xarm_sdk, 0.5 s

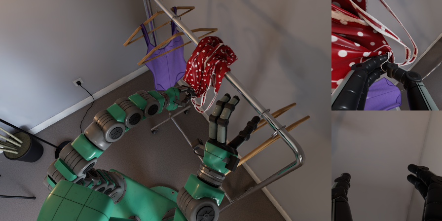R 357 -282 1711, 94 -3 33, -27 53 80, 113, tips 0 -81 143, 12 49 147, -12 49 147. L 539 -67 1342, 71 -40 -58, -68 -16 -72, 0, tips 0 -3 142, 12 -3 147, -12 -2 147. Camera 91 -286 2202, 35 29 -89, 46 -88 -11
right.set_servo_cartesian([356.9, -281.7, 1710.6, 67.5, 29.7, 76.4])
right.set_gripper_position(759)
right.move_thumb(0.0, -80.8, 142.7)
right.move_index(11.5, 48.9, 146.6)
right.move_middle(-11.5, 49.1, 146.8)
left.set_servo_cartesian([538.6, -67.0, 1342.5, -128.9, -22.5, -102.1])
left.set_gripper_position(0)
left.move_thumb(0.0, -3.3, 142.1)
left.move_index(11.5, -3.4, 147.1)
left.move_middle(-11.5, -2.1, 146.5)

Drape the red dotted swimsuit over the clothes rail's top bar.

right.set_gripper_position(760)
right.move_index(11.5, 48.5, 146.1)
right.move_middle(-11.5, 48.5, 146.2)
left.set_servo_cartesian([538.7, -66.9, 1343.5, -128.8, -22.5, -102.2])
left.move_thumb(0.0, -22.2, 129.4)
left.move_index(11.5, 17.1, 134.6)
left.move_middle(-11.5, 17.3, 135.7)
